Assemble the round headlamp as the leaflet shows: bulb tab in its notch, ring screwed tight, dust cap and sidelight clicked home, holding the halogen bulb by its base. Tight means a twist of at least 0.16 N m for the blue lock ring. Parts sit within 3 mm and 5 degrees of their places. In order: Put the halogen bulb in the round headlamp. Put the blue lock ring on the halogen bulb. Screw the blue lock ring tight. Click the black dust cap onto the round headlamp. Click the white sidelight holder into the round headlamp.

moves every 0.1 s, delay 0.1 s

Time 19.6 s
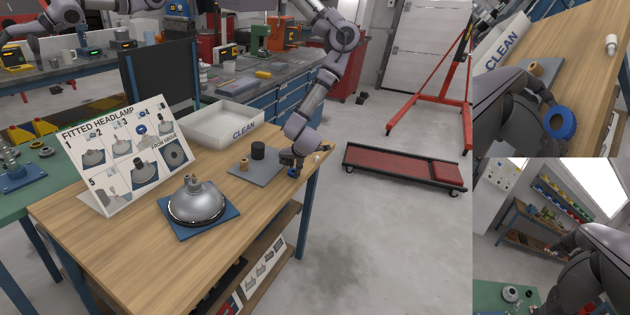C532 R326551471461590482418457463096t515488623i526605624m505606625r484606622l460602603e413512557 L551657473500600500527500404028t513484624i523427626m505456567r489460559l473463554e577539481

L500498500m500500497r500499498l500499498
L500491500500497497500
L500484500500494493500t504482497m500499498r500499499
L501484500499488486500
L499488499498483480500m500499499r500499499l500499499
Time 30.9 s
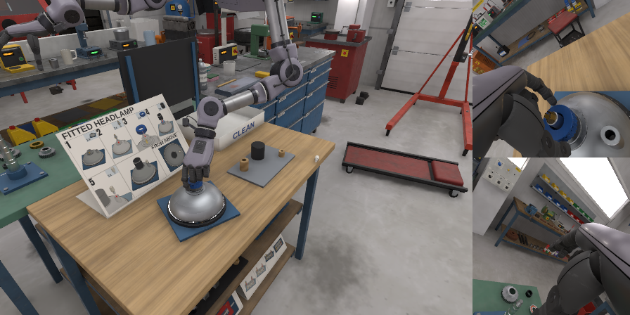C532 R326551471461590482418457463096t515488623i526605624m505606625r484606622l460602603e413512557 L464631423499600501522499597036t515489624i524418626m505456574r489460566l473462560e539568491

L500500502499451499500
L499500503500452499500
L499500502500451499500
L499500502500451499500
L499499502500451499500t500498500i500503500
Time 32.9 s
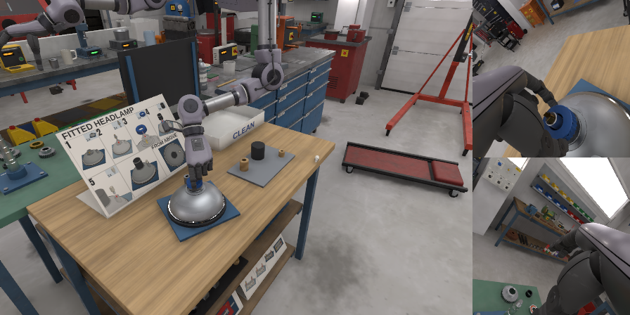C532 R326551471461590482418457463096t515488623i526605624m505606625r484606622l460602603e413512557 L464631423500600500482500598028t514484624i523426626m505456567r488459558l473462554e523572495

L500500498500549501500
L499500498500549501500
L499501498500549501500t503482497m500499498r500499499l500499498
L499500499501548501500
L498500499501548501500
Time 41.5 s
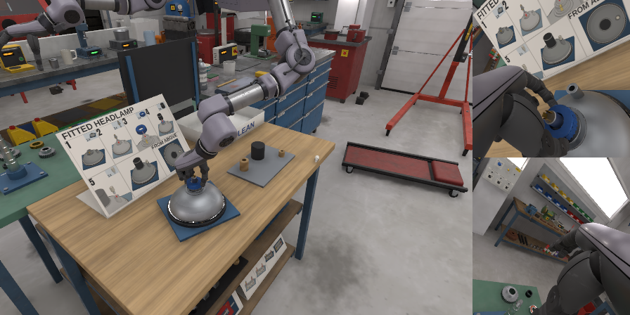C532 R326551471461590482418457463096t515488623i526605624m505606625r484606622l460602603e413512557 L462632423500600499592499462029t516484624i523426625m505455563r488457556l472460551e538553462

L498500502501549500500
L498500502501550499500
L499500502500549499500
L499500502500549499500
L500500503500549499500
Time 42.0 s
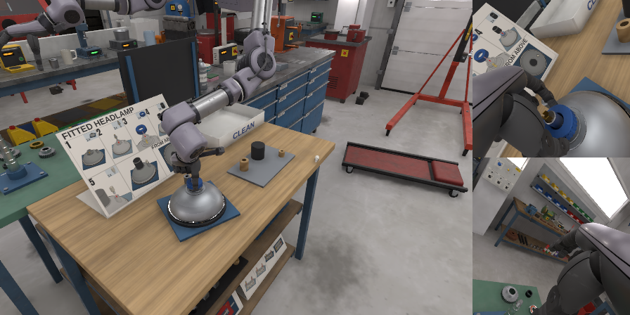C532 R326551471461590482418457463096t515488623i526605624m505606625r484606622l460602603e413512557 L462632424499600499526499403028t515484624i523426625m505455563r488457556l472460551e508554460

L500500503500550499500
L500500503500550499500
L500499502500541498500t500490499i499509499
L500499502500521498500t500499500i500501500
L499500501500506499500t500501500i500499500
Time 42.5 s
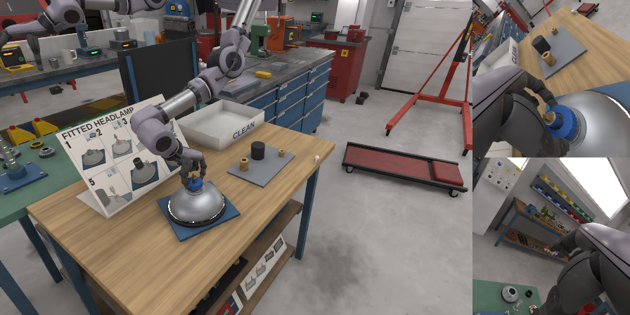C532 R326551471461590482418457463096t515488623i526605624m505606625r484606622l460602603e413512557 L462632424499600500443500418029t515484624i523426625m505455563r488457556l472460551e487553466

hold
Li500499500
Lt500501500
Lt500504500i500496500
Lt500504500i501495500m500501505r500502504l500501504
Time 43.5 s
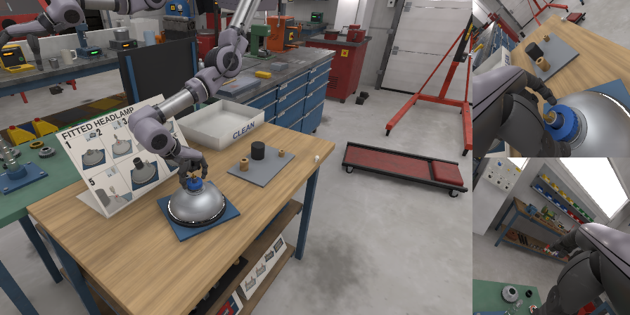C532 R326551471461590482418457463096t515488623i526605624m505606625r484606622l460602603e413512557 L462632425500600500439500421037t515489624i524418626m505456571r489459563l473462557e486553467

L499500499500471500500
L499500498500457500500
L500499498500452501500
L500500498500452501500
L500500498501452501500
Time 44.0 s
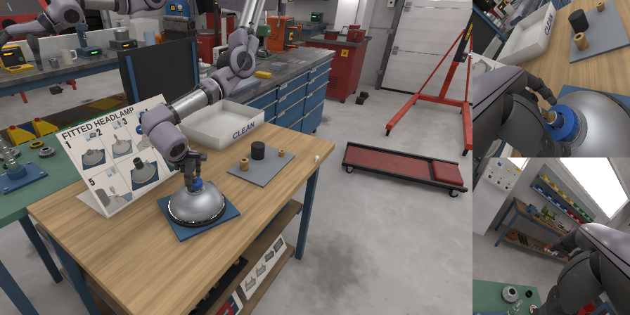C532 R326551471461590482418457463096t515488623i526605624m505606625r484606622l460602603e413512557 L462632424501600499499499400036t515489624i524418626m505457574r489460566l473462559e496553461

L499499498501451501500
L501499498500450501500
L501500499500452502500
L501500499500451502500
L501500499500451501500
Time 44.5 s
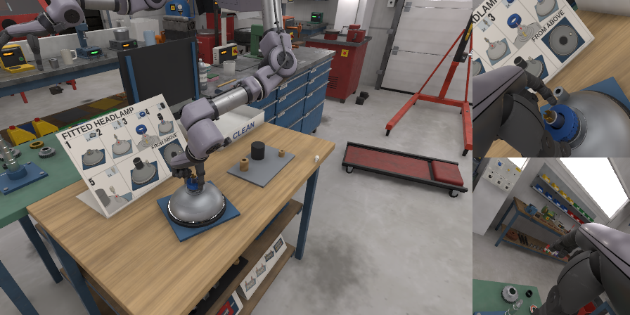C532 R326551471461590482418457463096t515488623i526605624m505606625r484606622l460602603e413512557 L462632423502600499579498438036t515489624i524418626m505457574r489460566l473462559e526554460

L501500499500451502500
L502501500499452502500
L502500500499455501500
L501499501499456501500
L500499501499454501500
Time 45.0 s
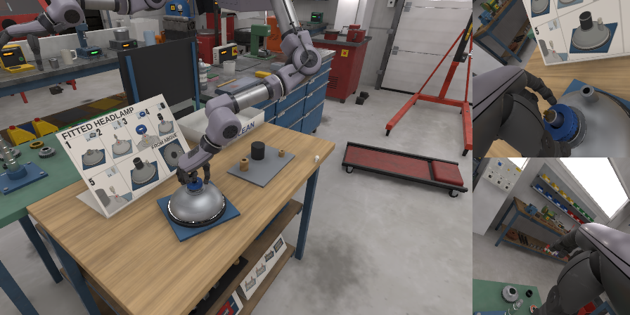C532 R326551471461590482418457463096t515488623i526605624m505606625r484606622l460602603e413512557 L463631422502600501597498523036t515489624i524418626m505457574r489460566l473462559e547555469

L501501501499454501500
L501501501498453500500
L501500501498451500500
L501500502499451500500
L501500501499452500500
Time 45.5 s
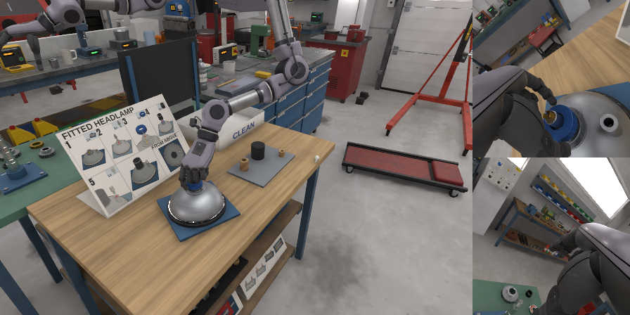C532 R326551471461590482418457463096t515488623i526605624m505606625r484606622l460602603e413512557 L464632423500600501543499590036t515489624i524418626m505457574r489460566l473462559e542566488

L500500502499451499500
L500500503499451499500
L500499502499452499500
L500499502500451499500
L498499502500451499500
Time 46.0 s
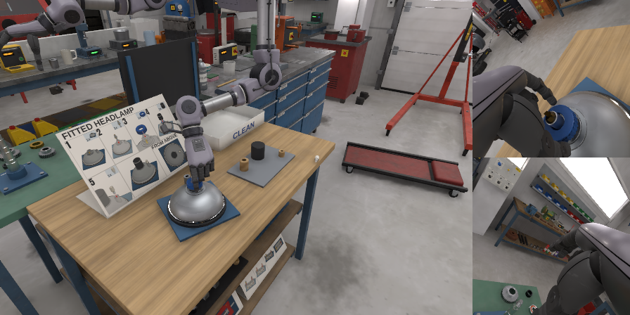C532 R326551471461590482418457463096t515488623i526605624m505606625r484606622l460602603e413512557 L464632423499600500455499589036t515489624i524418626m505457574r489460566l473462559e521572495

L498500502500451498500t500499500i500502500
L498499502500451498500t500496500i500505500
L498499502500455499500
L499499501501473499500t500496500i500505500
Lt500497500i500505500
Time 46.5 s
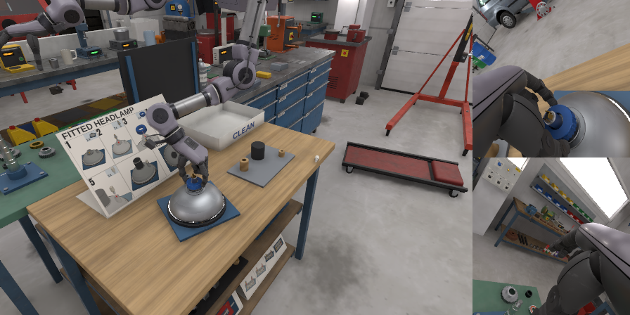C532 R326551471461590482418457463096t515488623i526605624m505606625r484606622l460602603e413512557 L463632424499600499403499525031t515486624i523423626m505457574r489460566l473462559e498567487

Lt500497500i500505500
Li500503500
L500500501500504500500t500490499i499509499m500500498r500500498l500500499
L501500500500521500500t501484497i499515496m500500497r500500497l500500497
L501500499500538500500t501483497i499516496m500500497
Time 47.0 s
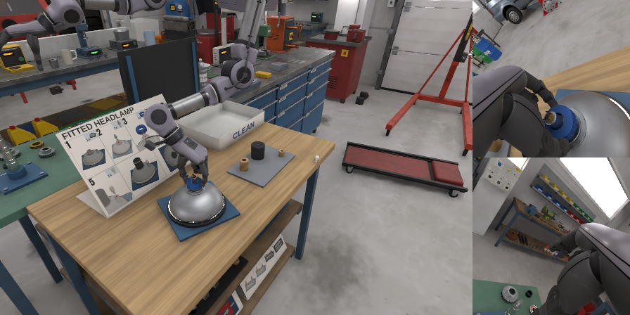C532 R326551471461590482418457463096t515488623i526605624m505606625r484606622l460602603e413512557 L463631424500600500404500528028t515484624i523425626m505457573r489460565l473462559e497567486

L502500499500545500500t501482497i498519496m500500497r500500497
L501500499500546500500m500500497r500500497l500500498
L501500498499546500500i499518496m500500497l500500498
L501500498499546501500m500500497r500500497l500500498
L501500498500546501500t503481497m500500497l500499498
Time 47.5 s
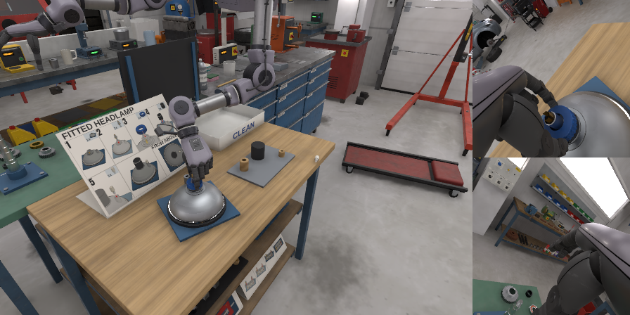C532 R326551471461590482418457463096t515488623i526605624m505606625r484606622l460602603e413512557 L464632424500600500457500590027t514484624i523426626m505457568r489460560l473462555e516572494

L500500498500546500500
L500500498500546500500m500500497r500499498l500499498
L499500498500545501500
L499500498500546501500
L499500499500546501500m500499499r500499499l500499499
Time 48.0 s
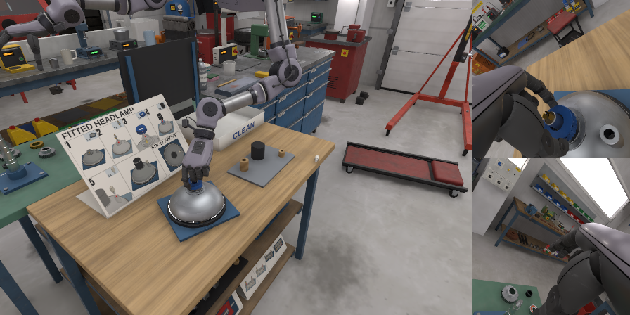C532 R326551471461590482418457463096t515488623i526605624m505606625r484606622l460602603e413512557 L463632423501600500540500592027t515484624i523427626m505457564r488459557l473461552e538568492

L499500499501546501500
L498500499501547501500
L498500499501547501500m500499499r500499499
L499500499501546500500
L499500499501545500500
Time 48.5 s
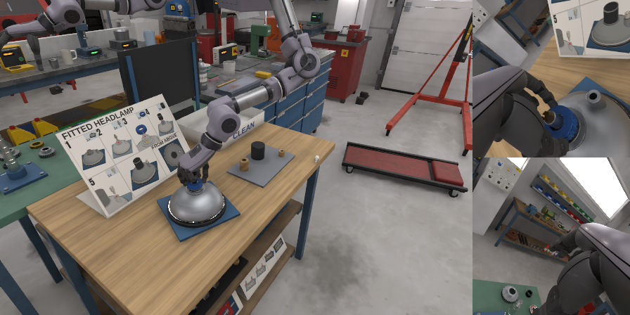C532 R326551471461590482418457463096t515488623i526605624m505606625r484606622l460602603e413512557 L463632422501600500596499529028t515484624i523427626m505455563r488458556l472460551e548558475

L498500500501546500500
L498500501501546501500
L498500501501547501500
L498500501501546500500
L498499501501544500500
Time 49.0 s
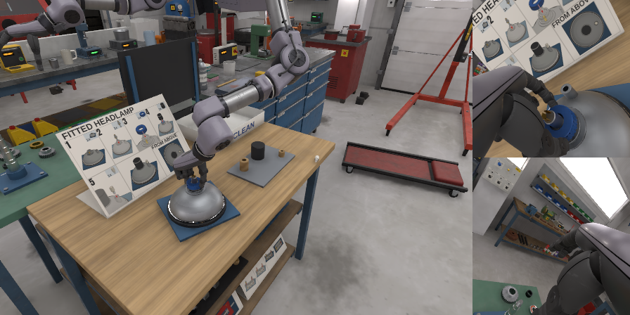C532 R326551471461590482418457463096t515488623i526605624m505606625r484606622l460602603e413512557 L462632423500600499584499446028t515484624i523426626m505455562r488457556l472460551e536553461

L498499501501531500500
L499500501501520500500
L499500501501516499500t500481497
L499499501500515499500
L499499501500515500500
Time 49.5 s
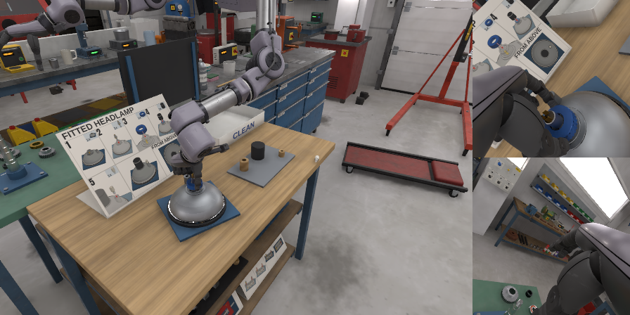C532 R326551471461590482418457463096t515488623i526605624m505606625r484606622l460602603e413512557 L462632423500600500549500413028t515484625i523427626m505455562r488457556l472460551e517554459

L499500501500515500500
L498500501500515499500
L498499501500515499500
L499499501501515500500
L499500501501515500500
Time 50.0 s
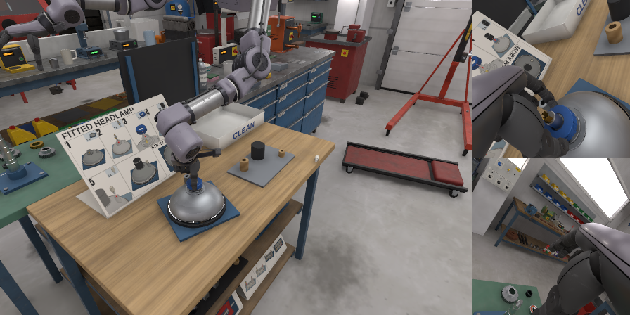C532 R326551471461590482418457463096t515488623i526605624m505606625r484606622l460602603e413512557 L462632424500600500522500403028t515484625i523427626m505455562r488457556l472460551e507554460

L499500501500515500500
L500500501500514500500t498481496
L500500500500494500500t495481496
hold
hold
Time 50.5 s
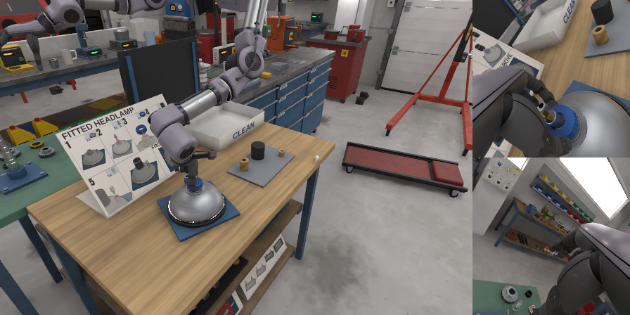C532 R326551471461590482418457463096t515488623i526605624m505606625r484606622l460602603e413512557 L462632424500600500514500401028t516484625i523426626m505455562r488457556l472460551e502553460

L499500500
hold
L499500500500503500500
L499500500500505500500
L499500501500505500500
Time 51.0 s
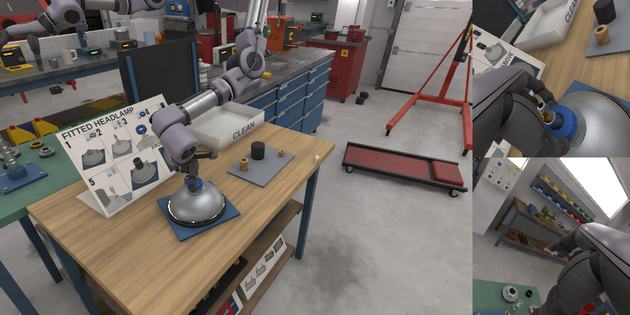C532 R326551471461590482418457463096t515488623i526605624m505606625r484606622l460602603e413512557 L462632424500600500513500401028t516484624i523426626m505455562r488457556l472460551e503553460

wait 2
Lt497486498i499513497
Lt499495499i500504499
Lt500501500i500499500
hold
Li500499500
Lt499500500i500499500
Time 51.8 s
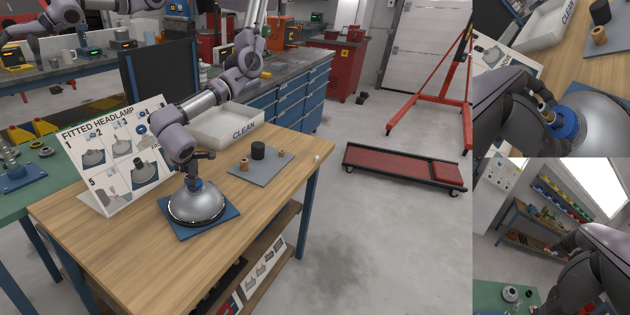C532 R326551471461590482418457463096t515488623i526605624m505606625r484606622l460602603e413512557 L461632424500600500510500400031t517486625i523425626m505455562r488457556l472460551e501553460

Lt499502500i500497500
Lt499506500i501493500m500501503r500501503l500501502
Lt499506500m500502507r500501505l500501504
Lt499502500m500501508r500501506l500501504
L500498499t499499500i500499500m500501507r500501506l500501505
L500490499m500500505r500501505l500501504
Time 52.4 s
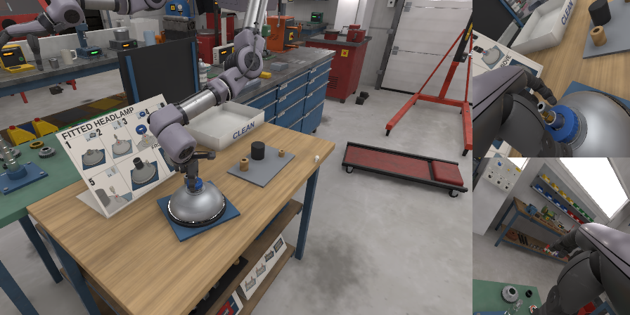C532 R326551471461590482418457463096t515488623i526605624m505606625r484606622l460602603e413512557 L461632424500600500509500400039t516491625i524418626m505457570r488459561l473461555e501553460

L501482500r500501504l500501503
L502475501t500499500
L503471505500499500500t500502500i500497500m500500501l500500501
L512475517500498500500t500506500i501494500
L523483531501497500500t500508500i501492500
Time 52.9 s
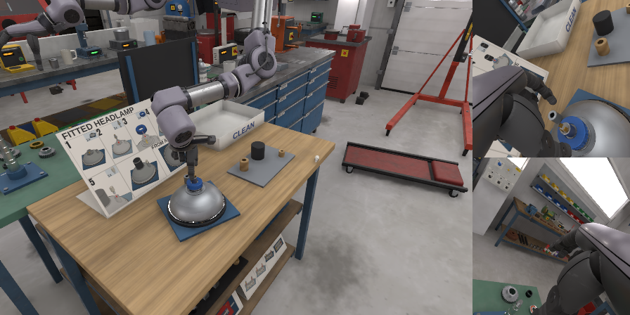C532 R326551471461590482418457463096t515488623i526605624m505606625r484606622l460602603e413512557 L462620425500600499510499401039t515491625i524416626m505457574r489460566l473462559e511554459

L530492540501497500500
L530497543501497500500
L530501544502497501500
L530504543502498501500
L530506542501498500500
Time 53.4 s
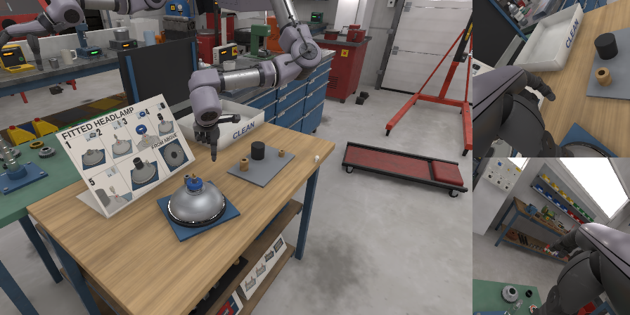C532 R326551471461590482418457463096t515488623i526605624m505606625r484606622l460602603e413512557 L478617447500600499515499401050t515498625i524409626m505457574r489460566l473462559e544549460

L529507543501497500500
L529508542
L530509541501498501500
L529510540501497501500
L529510542
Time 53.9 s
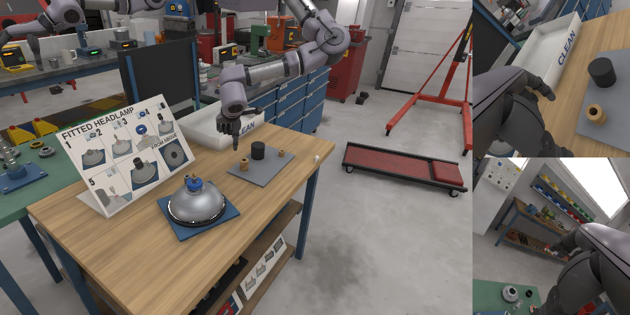C532 R326551471461590482418457463096t515488623i526605624m505606625r484606622l460602603e413512557 L494621470500600500519500402050t515498625i524409626m505457574r489460566l473462559e564540464

L528511541501498500500
L528513541500497500500
L528515540500497500500
L526516538
L520515528500498499500
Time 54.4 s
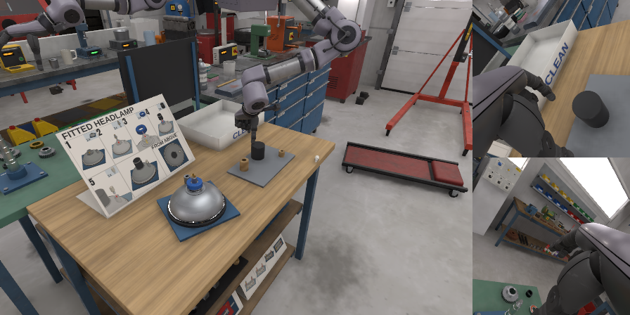C532 R326551471461590482418457463096t515488623i526605624m505606625r484606622l460602603e413512557 L510628493499600500524500403050t515498625i524409626m505457574r489460566l473462559e579539483

L514514519500498499500
L507509510
hold
hold
hold
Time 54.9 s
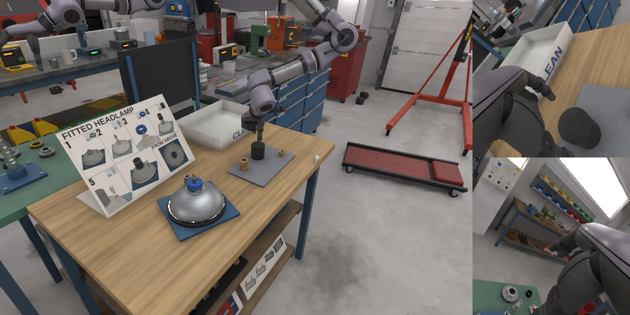C532 R326551471461590482418457463096t515488623i526605624m505606625r484606622l460602603e413512557 L515633500500600500526500403050t515498625i524409626m505457574r489460566l473462559e582542497

L503511502500499500500
L505521504500498500500
L505521505
L503516502
L501513500
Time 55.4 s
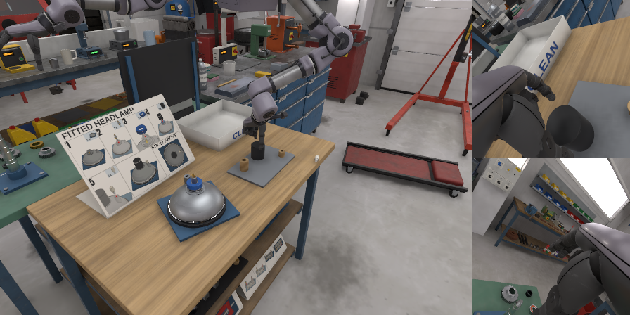C532 R326551471461590482418457463096t515488623i526605624m505606625r484606622l460602603e413512557 L517640501500600500527500404050t515498625i524409626m505457574r489460566l473462559e580545502

L500512501
L500511500
L500510500
L500507500
hold
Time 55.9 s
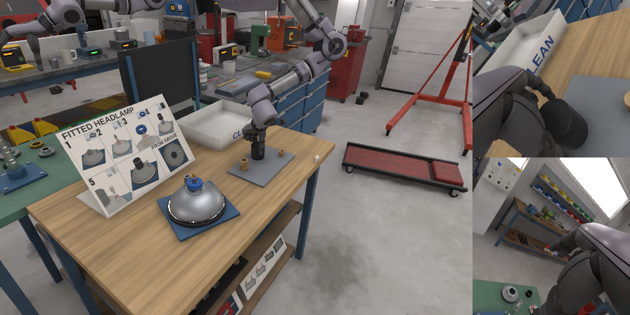C532 R326551471461590482418457463096t515488623i526605624m505606625r484606622l460602603e413512557 L517647501500600500527500404050t515498625i524409626m505457574r489460566l473462559e577549505

L500500500
Li500501500
Lt500496500i500505500
hold
Li500505500
Lt500497500i500505500
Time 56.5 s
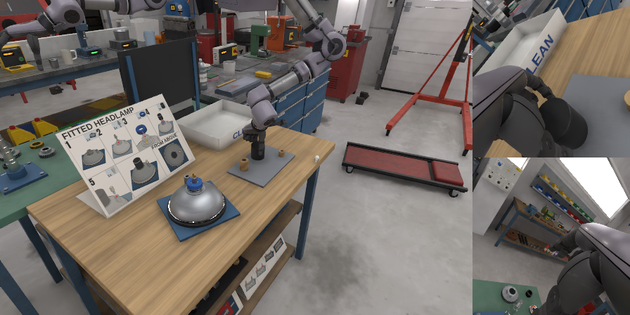C532 R326551471461590482418457463096t515488623i526605624m505606625r484606622l460602603e413512557 L517647501500600500527500404044t515495625i524414626m505457574r489460566l473462559e576549506

Lt500497500i500505500
Lt500497500i500505500
Lt500497500i500505500
Li500505500
Lt500498500i500501500
Lt500496500i500505499
Lt501484499i499516497m500500497r500500497l500500498
